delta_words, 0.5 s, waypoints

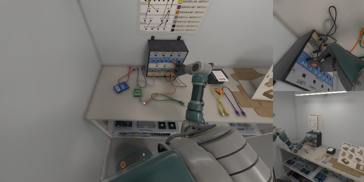R 290 460 566, -29 6 95, 0 100 -7, 0, tips 9 47 122, 17 50 125, 6 45 63, -10 43 56, -22 41 51. Base. Camera 633, 0 82 58, 100 0 0

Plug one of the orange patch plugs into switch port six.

R left 2 up 1 away 5 tipaway 3 cw 1t513539474i510457468m500500500r500499500l501499501 B500500500
